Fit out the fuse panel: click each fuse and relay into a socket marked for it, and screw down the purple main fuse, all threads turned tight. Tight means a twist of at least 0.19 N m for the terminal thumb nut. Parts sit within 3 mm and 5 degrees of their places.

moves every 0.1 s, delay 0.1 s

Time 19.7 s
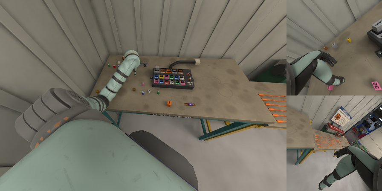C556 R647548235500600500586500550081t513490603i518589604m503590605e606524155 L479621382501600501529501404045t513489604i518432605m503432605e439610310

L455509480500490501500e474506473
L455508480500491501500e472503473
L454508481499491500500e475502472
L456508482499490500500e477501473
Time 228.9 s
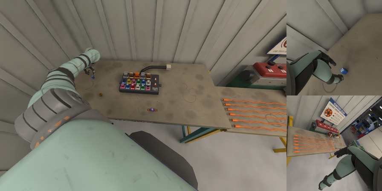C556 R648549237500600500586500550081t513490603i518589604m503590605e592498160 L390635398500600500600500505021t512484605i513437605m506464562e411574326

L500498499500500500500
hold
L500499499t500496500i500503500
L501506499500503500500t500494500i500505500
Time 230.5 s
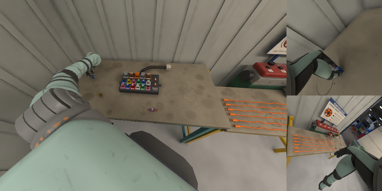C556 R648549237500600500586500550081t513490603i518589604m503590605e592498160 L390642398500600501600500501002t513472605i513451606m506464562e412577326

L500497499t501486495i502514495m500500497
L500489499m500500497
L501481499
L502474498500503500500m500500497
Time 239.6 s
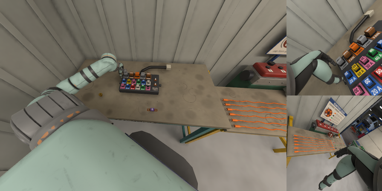C556 R648549237500600500586500550081t513490603i518589604m503590605e592498160 L461619380502600503492503400021t513484604i513438606m505464563e401586308

hold
hold
L499493493499500500500
L498487485
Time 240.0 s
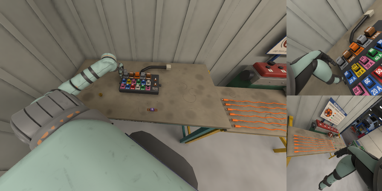C556 R648549237500600500586500550081t513490603i518589604m503590605e592498160 L461619379501600503492503400021t513484604i513438606m505464563e402588307

L497484481499500501500
L497483480498500501500
L497485482
L498488487498500500500
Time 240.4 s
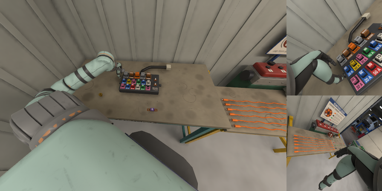C556 R648549237500600500586500550081t513490603i518589604m503590605e592498160 L460612371500600501492501400021t513484604i513438606m505464563e398585306

L499494493
hold
hold
hold
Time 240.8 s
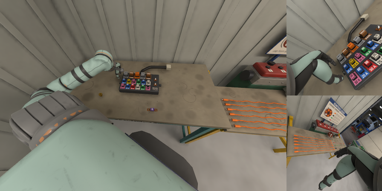C556 R648549237500600500586500550081t513490603i518589604m503590605e592498160 L460610368500600500492500400021t513484604i513438606m505464563e397583305

hold
L500498500
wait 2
B501499500
B505492499
B512481497
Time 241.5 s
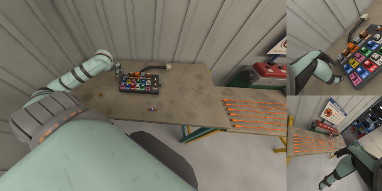C556 R648549237500600500586500550081t513490603i518589604m503590605e592498160 L460610369500600500492500400021t513484604i513438606m505464563e397582305

B518472496
B518472496
B512482497
hold
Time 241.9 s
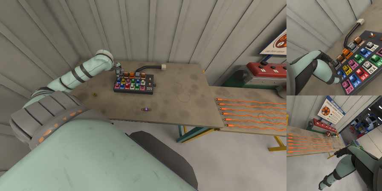C556 R649549236500600500587500550081t513490603i518589604m503590605e593499160 L460610368500600500492500400021t513484604i513438606m505464563e397582306

hold
hold
hold
hold
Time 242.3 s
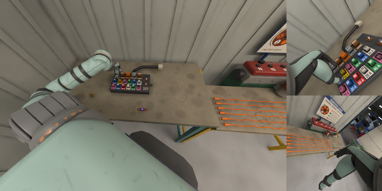C556 R647548237501600500586499550081t513490603i518589604m503590605e591498160 L459610369501600500492500400021t513484604i513438606m505464563e396582304

hold
hold
hold
L497499500500500500500
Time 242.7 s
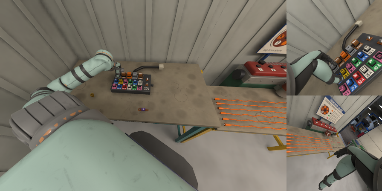C556 R648549237500600500587500550081t513490603i518589604m503590605e591498160 L459610369500600500492500400021t513484604i513438606m505464563e396582305

hold
L492501498500498499500
L485504495500494500500
L476507491500490500500
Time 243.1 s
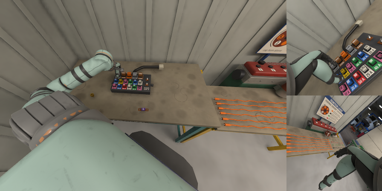C556 R648549237500600500586500550081t513490603i518589604m503590605e593498160 L459610368501600500494500400021t513484604i513438606m505464563e397582304

L468509487500487500500
L461511485500484500500
L457513485500483501500
L456514486500483501500
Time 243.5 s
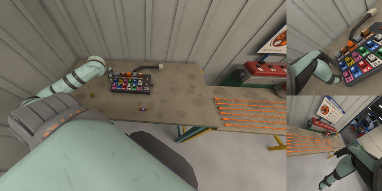C556 R648549237500600500586500550081t513490603i518589604m503590605e592498160 L445615363501600500513500401021t513484604i513438606m505464563e391584292

L457513486500483500500
L457513485500482500500
L457512485500482501500
L457510485500483501500
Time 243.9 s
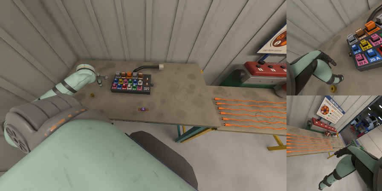C556 R648549237500600500586500550081t513490603i518589604m503590605e592498160 L425621357502600500539500408021t513484604i513438606m505464563e388585277

L456509485500483501500
L456509485500483501500
L456509486500483501500
L457509486500482501500
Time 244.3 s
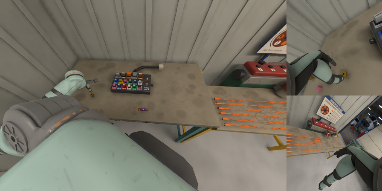C556 R648549237500600500586500550081t513490603i518589604m503590605e592498161 L405626350501600501562500421021t513484604i513438606m505464563e387585264

L457509486499482501500
L457509486499483500500
L457509486500483500500
L459509486500484501500
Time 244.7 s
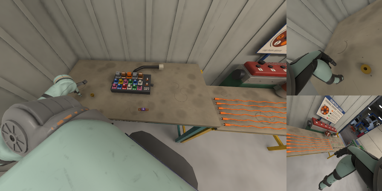C556 R648549237500600500586500550081t513490603i518589604m503590605e592498161 L386630344501600500580499441021t513484604i513438606m505464563e389586257

L463507487500485501500
L469506490500487501500
L476504493500491501500
L485502495500494501500e499498500
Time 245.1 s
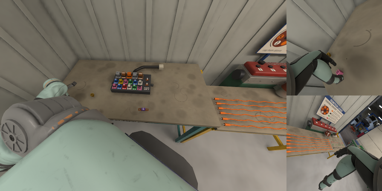C556 R648549237500600500586500550081t513490603i518589604m503590605e592498161 L369634338501600500592499461021t513484604i513438606m505464563e390587254

L494500498
hold
hold
L501499501500500500500
hold
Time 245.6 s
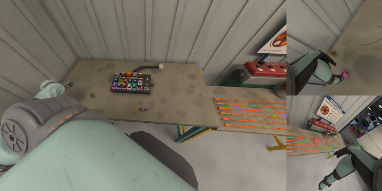C556 R648549237500600500586500550081t513490603i518589604m503590605e592498161 L365635337500600500594500466021t513484604i513438606m505464563e389586253

L502503500t500495500i500506500
L504510498
L504514498t500495500i500506500
L503513499t500496500i500507499
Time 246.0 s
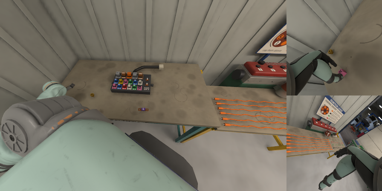C556 R648549237500600500586500550081t513490603i518589604m503590605e592498161 L366639336500600500594500466014t513480604i513442606m505464563e390587253

L501509500t500496500i500507500
Lt500496500i500506500
Lt500496500i500505500
Lt500496500i501506500
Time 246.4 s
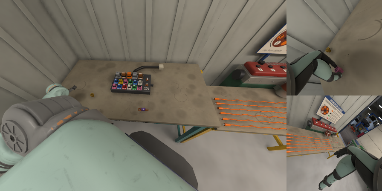C556 R648549237500600500586500550081t513490603i518589604m503590605e592498161 L366642336500600500594500466007t513476604i513450606m505464563e392589253

Lt500496500i501506500
L501499500t500498500i500503499
Lt500493498i501507497m500500499
Lt501488496i502512495m501500497
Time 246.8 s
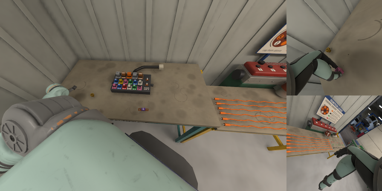C556 R648549237500600500586500550081t513490603i518589604m503590605e592498161 L366642336500600500594500466004t513475605i513453606m505464563e392589253

Lt501486495i502513494
Lt501485495i502514494m500500497
L500494501m500500497
L500486501t502486496
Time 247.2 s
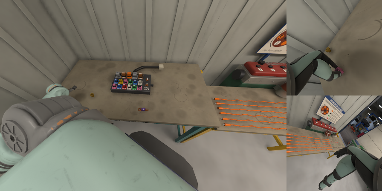C556 R648549237500600500586500550081t513490603i518589604m503590605e592498161 L366642336500600500594500466002t512473604i513453605m505464559e392589253

L502477500499501500500m500500497
L507468501499504500500
L517467504500507500500e492486498
L533475507500511500500m500500498e494490501
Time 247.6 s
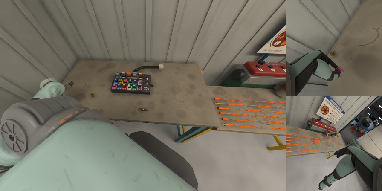C556 R648549237500600500586500550081t513490603i518589604m503590605e592498161 L368631336500600500592500462002t513473604i513453605m505463556e390586253

L545484510500514500500
L549490511500514500500
L550493512500514500500m500499498
L550494512500515499500
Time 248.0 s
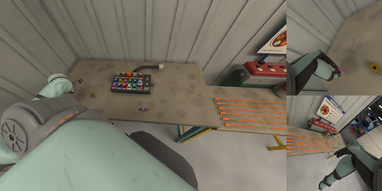C556 R648549237500600500586500550081t513490603i518589604m503590605e592498161 L388625341499600500583501444002t513473604i513453605m505463554e388584254

L551495512500515499500
L551494512500514499500
L550494511499514499500e501505527
L550495511499515500500e502504530
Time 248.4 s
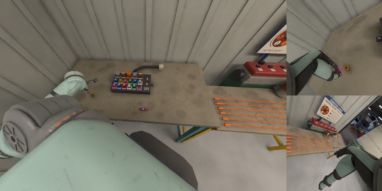C556 R648549237500600500586500550081t513490603i518589604m503590605e592498161 L410622346500600500568500427003t513473604i513453605m505462553e389587263

L550495512500515500500
L550496512500514499500
L551498511500514499500
L550499511500514499500
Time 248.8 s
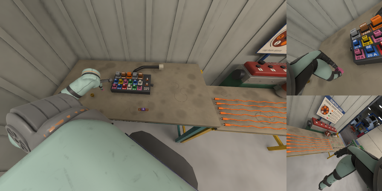C556 R648549237500600500586500550081t513490603i518589604m503590605e592498161 L433621351499600500550501414003t513473604i513453605m505462553e391591277

L550499511500515499500
L550499511500515499500
L550499511500514499500
L551499511499514499500
